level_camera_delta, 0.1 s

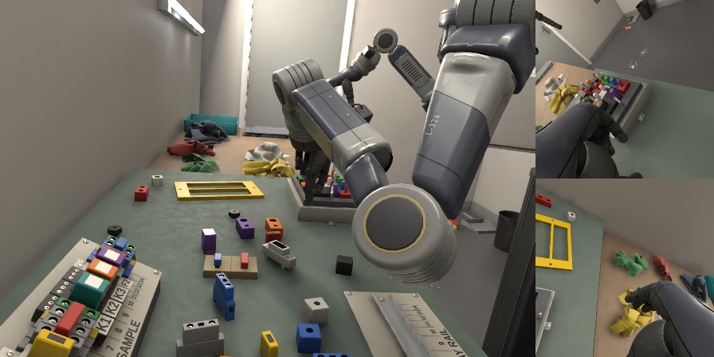R 205 104 1132, 0 100 0, -94 0 35, 96, tips 15 -12 123, 21 106 124, 4 106 125, -13 107 122, -28 104 102. L 112 224 713, 0 100 1, -42 1 -91, 26, tips 15 -19 124, 15 -75 125, 6 -44 74, -10 -40 66, -22 -39 60. Base. Camera 1179, 2 28 96, 100 -8 0

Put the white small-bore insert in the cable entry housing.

R500500500500500500500 L497501447499517500499t500500500m500501500r500499499l500500500 B500500500
